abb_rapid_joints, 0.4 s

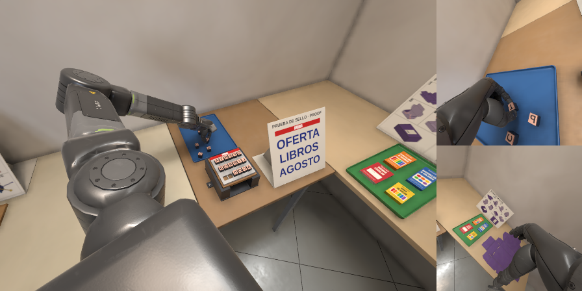R joints 133 21 -81 42 -94 101 -159, 538 -216 647, 0 0 -100, 100 0 0, 96, tips 15 -12 123, 21 106 124, 4 106 125, -13 107 122, -28 104 102. L joints 75 91 -111 96 44 -28 63, 368 576 30, 0 0 -100, -91 -41 0, 6, tips 15 -31 125, 15 -62 126, 6 -44 74, -10 -40 66, -21 -39 60. Torso joints 381. Base. Head 52 47. Camera 41 66 623, 42 54 -73, 79 -61 0
T_ROB_R: MoveAbsJ [132.6,21.0,-81.4,42.1,-94.4,100.8,-158.9], vmax, fine, tool0;
T_ROB_R: g_MoveTo 96.0;
T_ROB_R: Set_thumb [14.9,-12.0,123.1];
T_ROB_R: Set_index [21.1,105.6,124.2];
T_ROB_R: Set_middle [3.9,106.3,125.3];
T_ROB_R: Set_ring [-12.6,106.7,121.6];
T_ROB_R: Set_little [-28.2,104.4,102.2];
T_ROB_L: MoveAbsJ [75.1,91.3,-110.7,96.3,44.2,-27.7,63.2], vmax, fine, tool0;
T_ROB_L: g_MoveTo 6.3;
T_ROB_L: Set_thumb [14.8,-31.4,124.6];
T_ROB_L: Set_index [15.3,-61.6,125.8];
T_ROB_L: Set_middle [6.2,-43.8,74.3];
T_ROB_L: Set_ring [-10.2,-40.2,66.0];
T_ROB_L: Set_little [-21.4,-39.0,59.7];
Set_torso [381.0];
Set_base [0.0,0.0,0.0];
Set_head [52.3,46.6];

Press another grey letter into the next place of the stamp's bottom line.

T_ROB_R: MoveAbsJ [132.6,21.0,-81.4,42.2,-94.4,100.8,-158.9], vmax, fine, tool0;
T_ROB_L: MoveAbsJ [76.2,93.6,-108.2,98.4,49.3,-29.9,56.4], vmax, fine, tool0;
T_ROB_L: g_MoveTo 0.0;
T_ROB_L: Set_thumb [16.0,-45.8,119.3];
T_ROB_L: Set_index [18.0,-45.6,120.5];
T_ROB_L: Set_middle [6.2,-43.9,69.9];
T_ROB_L: Set_ring [-10.1,-40.1,61.5];
T_ROB_L: Set_little [-20.5,-39.5,55.7];
